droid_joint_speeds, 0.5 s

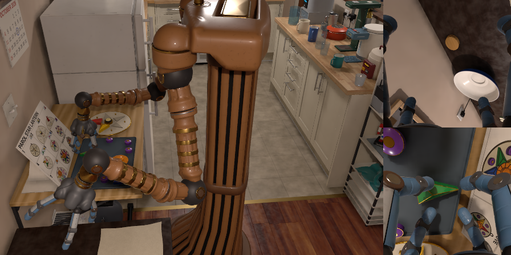R joints 27 30 -70 97 25 -99 73, 635 -10 59, 13 5 -99, 90 -43 10, 66, tips 0 -43 179, 42 0 179, 0 42 178, -42 0 178. L joints -49 -23 101 132 41 -101 8, 413 627 246, 52 12 -85, -69 -53 -50, 195, tips 0 110 179, 110 0 179, 0 -110 179, -110 0 179. Torso joints 543. Base. Camera -169 1426 1192, 13 -83 -55, -99 -16 0

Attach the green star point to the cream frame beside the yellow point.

[0.03, -0.05, -0.04, -0.06, -0.07, 0.12, -0.03, 0.66, 0.000, 0.000, 0.000, 0.000, 0.000, 0.000, 0.000, 0.000, 0.000, 0.000, 0.000, 0.000, 0.00, 0.00, 0.00, 0.00, 0.00, 0.00, 0.00, 0.00, 0.000, 0.000, 0.000, 0.000, 0.000, 0.000, 0.000, 0.000, 0.000, 0.000, 0.000, 0.000, 0.000, 0.000, 0.000, 0.000]
